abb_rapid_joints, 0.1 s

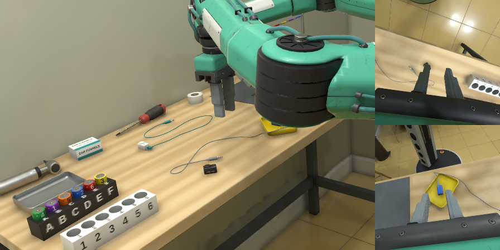R joints 104 75 -112 87 138 -108 63, 449 -462 124, -53 56 -64, 73 68 -1, 31. L joints 97 1 -83 81 95 -98 44, 550 -126 178, 1 0 -100, 60 80 1, 28. Torso joints 522. Camera 588 832 531, 4 -93 -37, -99 1 -14
T_ROB_R: MoveAbsJ [104.5,74.8,-111.6,87.3,137.9,-108.4,63.3], vmax, fine, tool0;
T_ROB_R: g_MoveTo 30.8;
T_ROB_L: MoveAbsJ [97.2,0.7,-83.1,80.9,95.1,-97.7,43.8], vmax, fine, tool0;
T_ROB_L: g_MoveTo 27.9;
Set_torso [522.4];

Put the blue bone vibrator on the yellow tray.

Stop;
